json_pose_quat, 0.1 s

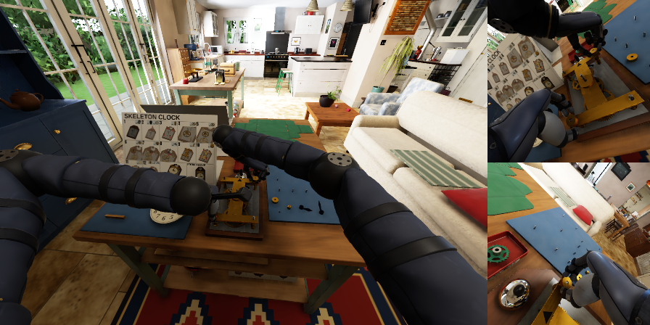R 611 -9 84, 1 -1 -100, 19 -98 1, 16, tips 14 31 124, 23 62 125, 6 63 125, -10 43 56, -22 42 51. L 440 117 84, 0 0 -100, -99 -15 0, 29, tips 15 -25 124, 23 -68 125, 6 -69 126, -10 -40 66, -22 -39 60. Base. Camera 136 5 509, 80 5 -60, 6 -100 0
{"right": {"position": [0.611, -0.009, 0.084], "rotation": [0.005, 0.996, 0.093, 0.005], "gripper": 0.016, "thumb": [0.014, 0.031, 0.124], "index": [0.023, 0.062, 0.125], "middle": [0.006, 0.063, 0.125], "ring": [-0.010, 0.043, 0.056], "little": [-0.022, 0.042, 0.051]}, "left": {"position": [0.440, 0.117, 0.084], "rotation": [0.002, -0.760, 0.650, 0.002], "gripper": 0.029, "thumb": [0.015, -0.025, 0.124], "index": [0.023, -0.068, 0.125], "middle": [0.006, -0.069, 0.126], "ring": [-0.010, -0.040, 0.066], "little": [-0.022, -0.039, 0.060]}, "base": [0.000, 0.000, 0.000]}

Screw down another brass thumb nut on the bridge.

{"right": {"rotation": [0.004, 0.996, 0.092, 0.001], "gripper": 0.002, "thumb": [0.017, 0.042, 0.120], "index": [0.023, 0.056, 0.124], "middle": [0.006, 0.057, 0.123], "ring": [-0.010, 0.044, 0.055], "little": [-0.021, 0.041, 0.051]}, "left": {"position": [0.440, 0.117, 0.083], "rotation": [0.000, -0.758, 0.652, 0.005], "gripper": 0.025, "thumb": [0.015, -0.028, 0.124], "index": [0.023, -0.066, 0.125], "middle": [0.006, -0.065, 0.126], "ring": [-0.010, -0.041, 0.065], "little": [-0.021, -0.039, 0.060]}}
